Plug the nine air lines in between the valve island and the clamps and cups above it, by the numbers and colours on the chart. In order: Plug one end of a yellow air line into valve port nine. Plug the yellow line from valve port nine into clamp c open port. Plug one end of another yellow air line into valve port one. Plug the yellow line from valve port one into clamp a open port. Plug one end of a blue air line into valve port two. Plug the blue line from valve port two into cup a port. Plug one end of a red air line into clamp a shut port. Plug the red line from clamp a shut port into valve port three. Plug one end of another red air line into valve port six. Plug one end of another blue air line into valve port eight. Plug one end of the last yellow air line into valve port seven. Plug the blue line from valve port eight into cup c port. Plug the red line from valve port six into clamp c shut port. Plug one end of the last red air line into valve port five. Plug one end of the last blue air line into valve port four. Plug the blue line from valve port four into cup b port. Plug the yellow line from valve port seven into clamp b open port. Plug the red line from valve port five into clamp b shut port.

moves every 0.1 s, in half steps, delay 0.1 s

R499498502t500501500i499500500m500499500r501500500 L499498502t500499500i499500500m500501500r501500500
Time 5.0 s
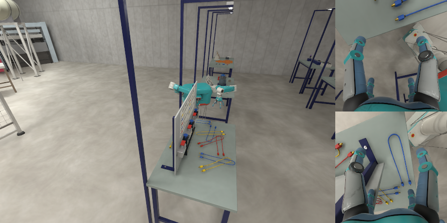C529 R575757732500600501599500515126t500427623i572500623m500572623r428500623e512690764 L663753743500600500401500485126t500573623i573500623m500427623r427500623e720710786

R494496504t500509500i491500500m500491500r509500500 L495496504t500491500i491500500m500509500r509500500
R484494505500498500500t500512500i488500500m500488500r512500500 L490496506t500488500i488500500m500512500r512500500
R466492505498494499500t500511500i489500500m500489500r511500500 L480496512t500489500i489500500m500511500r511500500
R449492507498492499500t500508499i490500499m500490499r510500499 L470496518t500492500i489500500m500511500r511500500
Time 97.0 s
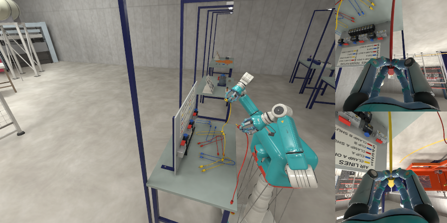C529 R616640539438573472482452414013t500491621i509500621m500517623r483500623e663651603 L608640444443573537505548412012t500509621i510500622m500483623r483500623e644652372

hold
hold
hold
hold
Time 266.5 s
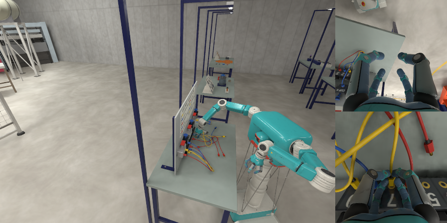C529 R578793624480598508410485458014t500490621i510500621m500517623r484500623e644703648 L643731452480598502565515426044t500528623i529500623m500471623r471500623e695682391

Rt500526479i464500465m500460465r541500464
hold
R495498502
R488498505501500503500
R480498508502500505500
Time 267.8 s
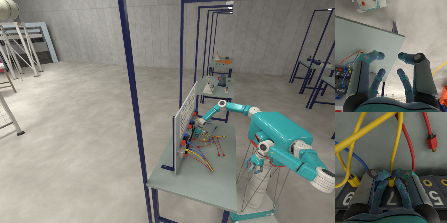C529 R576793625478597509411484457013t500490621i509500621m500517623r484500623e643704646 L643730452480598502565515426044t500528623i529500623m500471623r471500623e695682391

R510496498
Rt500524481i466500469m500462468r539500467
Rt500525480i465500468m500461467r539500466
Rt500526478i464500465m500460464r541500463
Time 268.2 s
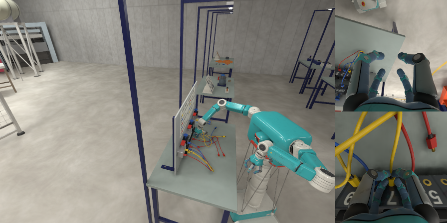C529 R576793625477597509411483458013t500490621i509500621m500517623r484500623e644702647 L642731452480598502565515426044t500528623i529500623m500471623r471500623e695682391

Rt500525479i465500466m500460465r540500464
R505498498t500518487i473500478m500468476r532500476
Rt500500497i495500495m500488493r511500493
Rt500487502i513500502m500505500r494500500
R504498500t500485502i516500502m500508500r491500500
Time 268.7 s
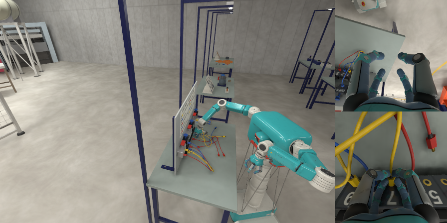C529 R576793625477597509411483458015t500489621i511500621m500518623r483500623e644702647 L642731452480598502565515426044t500528623i529500623m500471623r471500623e695682391

Rt500484503i517500503m500509501r491500501
Rt500493501i509500501m500507500
R501496498t500496500i505500500m500508500r496500500
R505488498t500498500i503500500m500509500r496500500
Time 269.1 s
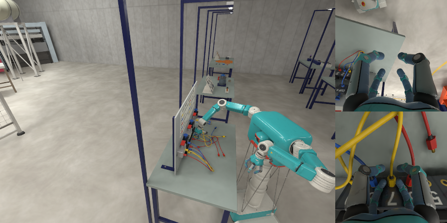C529 R577793625477597509411483458037t500473623i526500623m500524623r474500623e644702647 L642731452480598502565515426044t500528623i529500623m500471623r471500623e695682391

R512476495m500509500
R521458490m500507500r498500500
R525438486500504500500m500499500
R524416483500508500500m500496500
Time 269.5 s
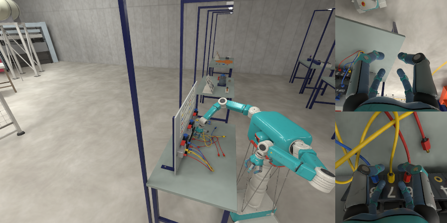C529 R579787623477597509411483458048t500472623i528500623m500533623r471500623e645699649 L642731452480598502565515426044t500528623i529500623m500471623r471500623e695682391

R524408483498514499500
R542422492498524499500e525450517
R565452504501536498500e533460524
R592482518500546500500e546478537
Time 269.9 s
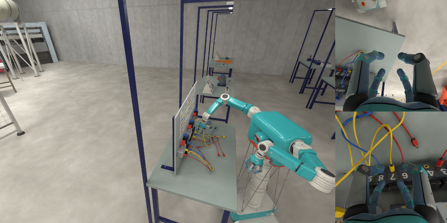C529 R587770621479597511406483472044t500472623i528500623m500529623r471500623e650689653 L642731452480598502565515426044t500528623i529500623m500471623r471500623e695682391

R611506528498552499500e556488545
R618516534498554499500e556488540
R615520539500556500500e559494539
R599524553500556500500
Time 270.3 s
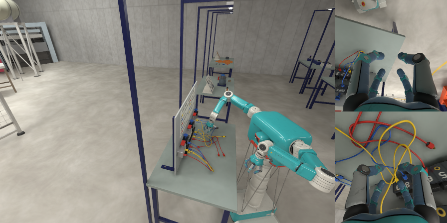C529 R610772627484597519402483509044t500472623i528500623m500529623r471500623e662685662 L642731452480598502565515426044t500528623i529500623m500471623r471500623e695682391

R585534571498556499500
R569542589498554499500
R557544599500554500500
R552546605501554498500
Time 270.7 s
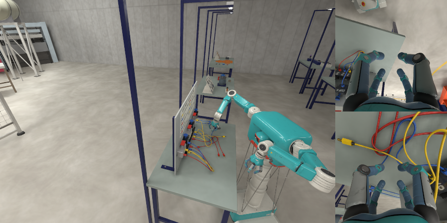C529 R628780643493597523414483547044t500472623i528500623m500529623r471500623e675685669 L642731452480598502565515426044t500528623i529500623m500471623r471500623e695682391

R549546606500552500500
R551546607500552500500
R552546605500552500500
R549546602500552500500
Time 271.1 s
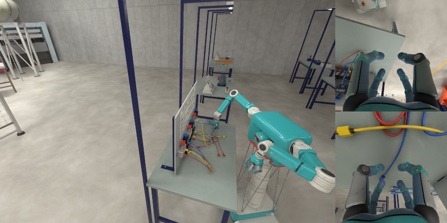C529 R639790666503597524439483577044t500472623i528500623m500529623r471500623e683686672 L642731452480598502565515426044t500528623i529500623m500471623r471500623e695682391

R546542594500548500500
R533530571500534500500
R521518547500522500500
R511506522500510500500
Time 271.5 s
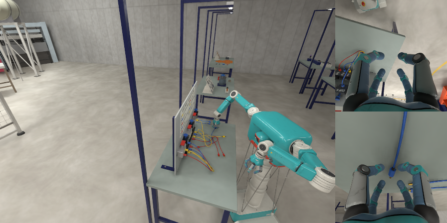C529 R647798683511597522465483592044t500472623i528500623m500529623r471500623e685688673 L642731452480598502565515426044t500528623i529500623m500471623r471500623e695682391

hold
R500498500
hold
R500500500500502500500t500503500i498500500m500497500r503500500
R496508503499512502500t500506498i492500498m500493498r508500498
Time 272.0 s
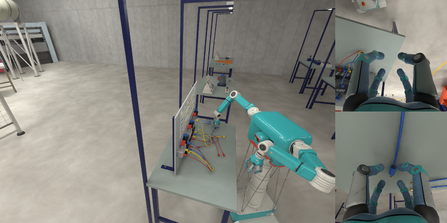C529 R648799685511597522468483593044t500472623i528500623m500529623r471500623e685688673 L642731452480598502565515426044t500528623i529500623m500471623r471500623e695682391

R493520505499522502500t500502500i498500500m500498500r503500500
R493528505500522500500t500506498i491500497m500492498r508500497e468520492
R495532504500514500500t500498501i502500501m500501501r498500501e468520492
R496526503500506500500
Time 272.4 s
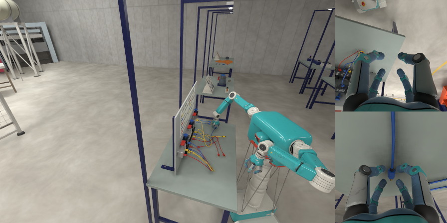C529 R647803686514597520479483596035t500476623i524500622m500524622r476500622e681691672 L642731452480598502565515426044t500528623i529500623m500471623r471500623e695682391

R502520501t500497501
R503510499
hold
R501508503500500500500t500497501i503500501
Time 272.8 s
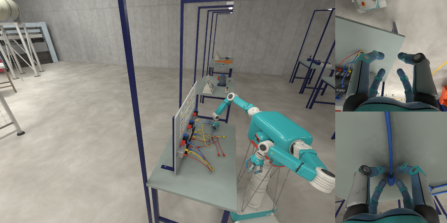C529 R647807686514597519482483597035t500477622i524500622m500525623r475500623e678694672 L643731452480598502565515426044t500528623i529500623m500471623r471500623e695681391

Rt500496502
Rt500495502i504500501
Rt500500502i499500501m500497500r504500500
R502502501t500502501i497500501m500496500r505500500
R502500501m500496500
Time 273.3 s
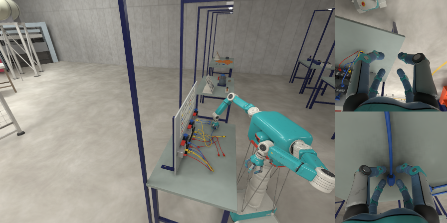C529 R647807686514597519483484597035t500477622i524500622m500525623r475500623e678694672 L643731452480598502565515426044t500528623i529500623m500471623r471500623e695681391

R501504503t500503501i496500500m500496500r505500500
R501508503t500503501i496500500m500496500r505500500
Rt500503501i496500500m500496500r505500500
Rt500503501i496500501m500495500r505500500
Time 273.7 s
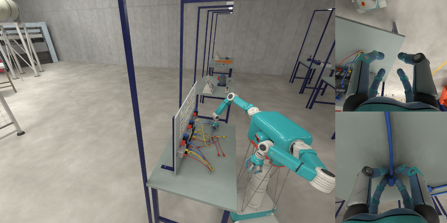C529 R646807685514597519483484597025t500482622i519500622m500520623r480500623e678694672 L643731452480598502565515426044t500528623i529500623m500471623r471500623e695681391

Rt500503501i496500501m500501500r500500499
Rt500503501i496500501m500501500r500500499
Rt500503501i496500501
Rt500503501i496500501
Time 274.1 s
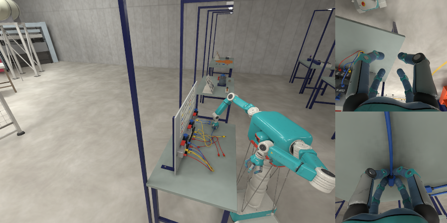C529 R646807686514597519483483597019t500487622i514500623m500520623r481500623e678694672 L643731452480598502565515426044t500528623i529500623m500471623r471500623e695681391

Rt500504501i495500500
Rt500504500i494500500
Rt500505500i494500500
Rt500501499i497500499m500499500
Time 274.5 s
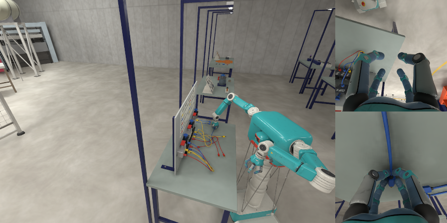C529 R646807685513597519483483597017t500490624i511500624m500521623r480500623e678694672 L643731452480598502565515426044t500528623i529500623m500471623r471500623e695681391

R504506505t500508496i489500494m500490496r510500496
R504502505t500509495i487500493m500488495r511500496
R505488503t500508496i489500494m500490496r509500496
R504472502t500508496i488500494r509500496
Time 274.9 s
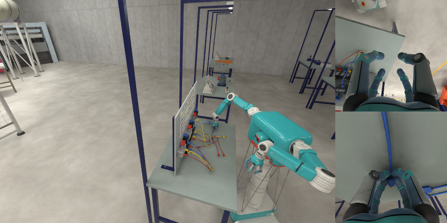C529 R646807686514597519483483597014t500491624i510500624m500518623r483500622e678694672 L642731452480598502565515426044t500528623i529500623m500471623r471500623e695681391

R502458501t500509495i487500493m500489495r510500495
R502454501t500510495i486500492m500488495r511500495
R502470501t500511494i484500491m500487494r513500494
R500488500t500512493i483500490m500486493r514500493
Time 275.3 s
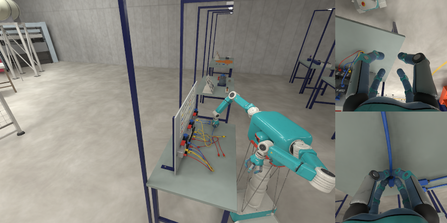C529 R647800686514597519482483597014t500491624i510500624m500518623r483500623e683690673 L642731452480598502565515426044t500528623i529500623m500471623r471500623e695681391

R500496500t500513493i482500490m500484493r515500493
Ri481500489m500483492r516500492
Rt500514492i480500488m500482491r518500491
R499490497500490500500t500515491i478500487m500481490r519500490
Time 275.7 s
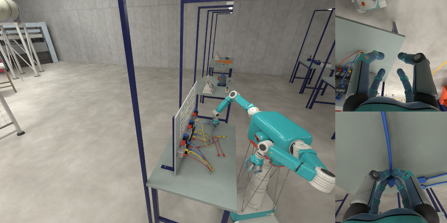C529 R647799686514597519482483597013t500491624i510500624m500518623r483500623e683689673 L642731452480598502565515426044t500528623i529500623m500471623r471500623e695681391

R495478493500476500500t500516490i477500485m500480489r520500489
R488462485500458500500t500517490i476500484m500479488r521500488
R482448477500440500500t500518489i475500483m500478487r522500487
R481438477500430500500t500518488i474500482m500476486r523500486
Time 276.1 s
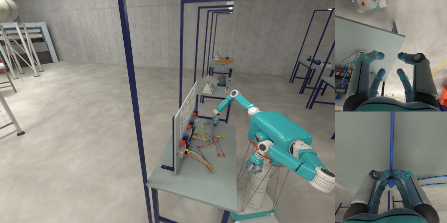C529 R645793684509597522461483590013t500491624i509500623m500518623r483500623e686687673 L642731452480598502565515426044t500528623i529500623m500471623r471500623e695681391

R481434477500424500500t500519487i473500481m500476485r524500485
R479434476500424500500t500520487i472500480m500474484r525500484
R477434475500424500500t500521486i472500479m500473483r526500483
R474436476500424500500i471500477m500472482r527500482
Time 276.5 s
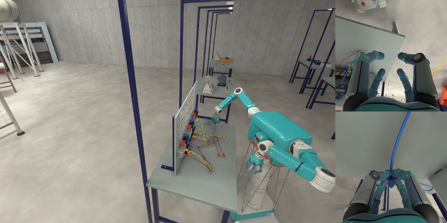C529 R639780678496597523419484556013t500491623i509500623m500517623r483500623e695681673 L642731452480598502565515426044t500528623i529500623m500471623r471500623e695681391

R470438480501424498500t500522485i470500477m500472481r528500481
R450440488501426498500t500523484i469500476m500471480r529500480
R429442497501430498500t500524483i468500474m500470479r530500479
R411450506499434497500m500469479r531500479
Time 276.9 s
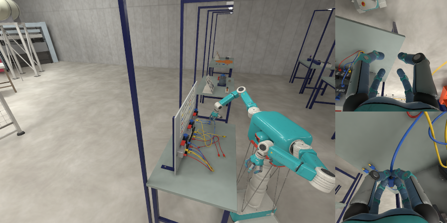C529 R630767675485597517401484505013t500491623i508500623m500517623r483500623e700678673 L643731452480598502565515426044t500528623i529500623m500471623r471500623e695681391

R402456510498438499500t500525482i467500472m500468477r532500477
R406466512500448500500t500526481i466500471m500467476r533500476
R424478513502462501500t500526480i466500470m500466475r534500475
R450492510500478500500t500527479i465500468m500466473r535500473
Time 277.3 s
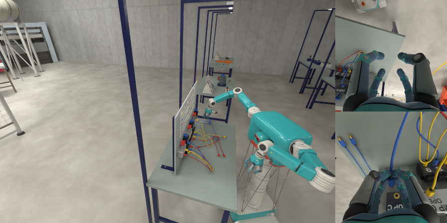C529 R610759677480598509408485465012t500491623i508500623m500517623r483500623e690680672 L642731452480598502565515426044t500528623i529500623m500471623r471500623e695681391

R473500509t500528478i465500467m500465472r535500472
R488500505i464500466m500464471r536500471
R497498501502500501500t500529477i463500465m500463470r537500470
Rt500529476i463500464m500463469r538500469
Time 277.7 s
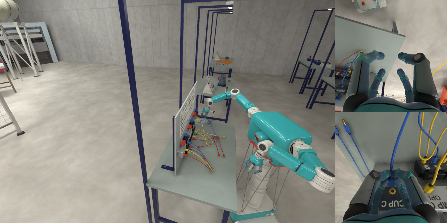C529 R604759678480598507410485459012t500491623i508500623m500517623r483500623e683682671 L642731452480598502565515426044t500528623i529500623m500471623r471500623e695681391

Rt500530475i462500462m500462467r538500467
R502498501t500531474i462500461m500461466r539500466
R496498503499500497500i461500460r539500465
R489498503498502495500
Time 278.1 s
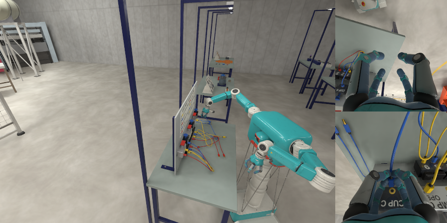C529 R604759678480598508410485459012t500491623i508500623m500517623r483500623e683682671 L642731452480598502565515426044t500528623i529500623m500471623r471500623e695681391

R482496504498502495500
R478496504498502495500
R478496507
R481498506
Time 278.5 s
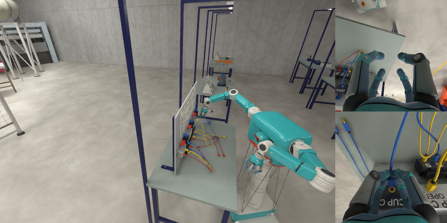C529 R600759679484598507409488460012t500491623i508500623m500517623r483500623e678684670 L642731452480598502565515426044t500528623i529500623m500471623r471500623e695681391

R486498506
R491498504
R494498504
hold
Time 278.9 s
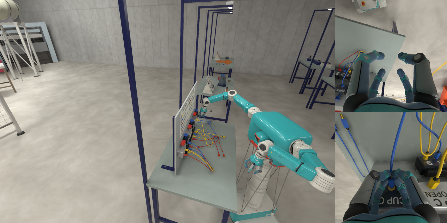C529 R598759680484599507409488460012t500491623i508500623m500517622r483500622e675686669 L643731452480598502565515426044t500528623i529500623m500471623r471500623e695681391

hold
hold
R491498504
R482498509
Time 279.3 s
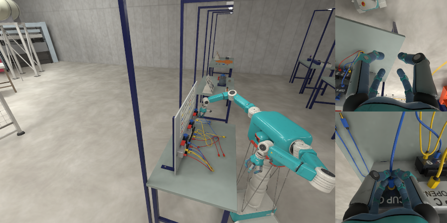C529 R597759680484598507409488460012t500491623i508500623m500517622r483500622e675686669 L643731452480598502565515426044t500528623i529500623m500471623r471500623e695681391

R475496510
R469498511499500502500
hold
R478498507
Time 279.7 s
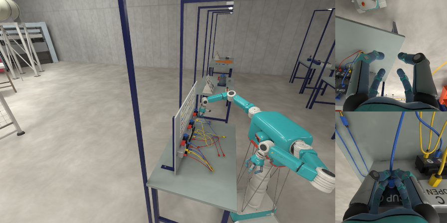C529 R595759681485599506409489459012t500491623i508500623m500516623r483500622e671687668 L643730452479598502565515426044t500528623i529500623m500471623r471500623e695681391

hold
hold
R494498504
R507498499
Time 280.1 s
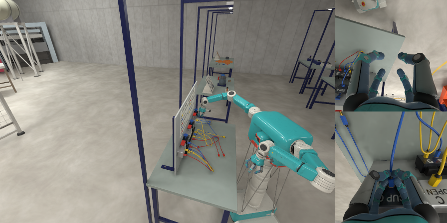C529 R595759681485599506409489459012t500491623i508500623m500516623r483500622e671687668 L643730452479598502565515426044t500528623i529500623m500471623r471500623e695681391

R510498498
hold
hold
hold
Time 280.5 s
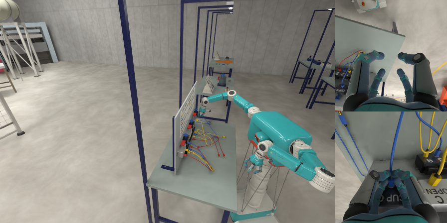C529 R595759681483598506409487460012t500491623i507500622m500516623r483500623e674686669 L642731452480598502565515426044t500528623i529500623m500471623r471500623e695681391

R507498499t500530474i462500461m500462466r539500466
R504498500t500521483i471500474m500470477r531500477
Rt500501495i495500493m500489493r511500493
Rt500486499i514500500m500506500r495500500
Rt500484501i517500502m500509501r492500501
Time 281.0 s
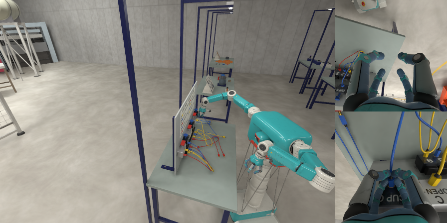C529 R595759681484598506409488460014t500489622i509500621m500517622r483500622e673686669 L642731452480598502565515426044t500528623i529500623m500471623r471500623e695681391

Rt500484501i518500502m500509501r491500501
Rt500493501i510500501m500508501r493500501
Rt500499500i503500500r498500500
R503494499t500498500i503500500m500510500r496500500
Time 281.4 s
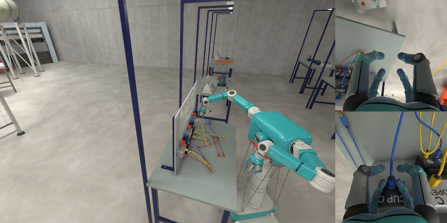C529 R596759681484599506409488460037t500474623i526500623m500525623r474500623e674686669 L643731452480598502565515426044t500528623i529500623m500471623r471500623e695681391

R506486496r497500500
R514472491m500508500
R524458483m500503500r499500500
R529448465m500497500
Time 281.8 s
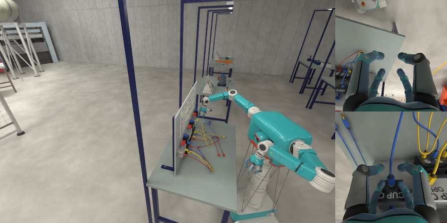C529 R598755679484598506409488460048t500472623i528500623m500533623r472500623e676685669 L642731452480598502565515426044t500528623i529500623m500471623r471500623e695681391

R528440442500498500500
R520450422500494500500m500496500
R508470410500488500500
R496500403500484500500
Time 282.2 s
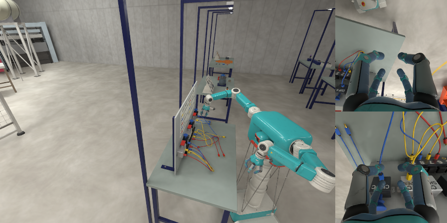C529 R603745666483598506410488457045t500471623i528500623m500530623r472500623e682681671 L643731452480598502565515426044t500528623i529500623m500471623r471500623e695681391

R484528400501480503500
R478548399501478503500e452510484
R476554398499476502500
R474556397499474502500
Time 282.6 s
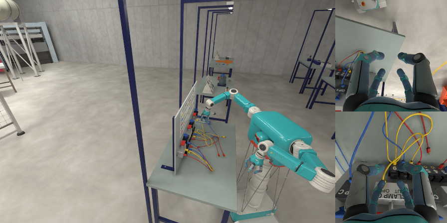C529 R599752644481598504418487444044t500471623i528500623m500529623r472500623e676682669 L642731452480598502565515426044t500528623i529500623m500471623r471500623e695681391

R477558400499476502500
R475556400500476504500
R475554400500476504500
R476556398499476502500
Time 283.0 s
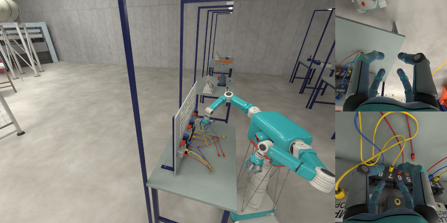C529 R593765623479598501430485430044t500471623i528500623m500529623r472500623e662687663 L642731452480598502565515426044t500528623i529500623m500471623r471500623e695681391

R475556400499476502500e434534448
R476562411500476504500e442534447
R477570427500478504500
R479580453499480502500
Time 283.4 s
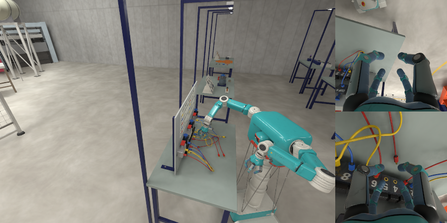C529 R587780601477597496445484418044t500471623i528500623m500529623r472500623e646698649 L642731452480598502565515426044t500528623i529500623m500471623r471500623e695682391

R481590481499484502500
R485582499499488502500
R491558504499492502500
R495532504499494502500
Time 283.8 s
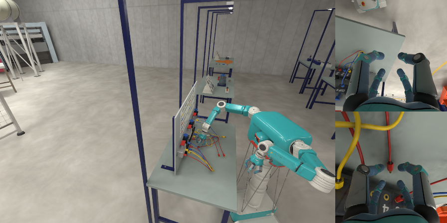C529 R583796598478597493453483413044t500471623i528500623m500529623r472500623e642707645 L642731452480598502565515426044t500528623i529500623m500471623r471500623e695682391

R499512502
hold
hold
R502508501502502501500t500503500i498500500m500497500r503500500
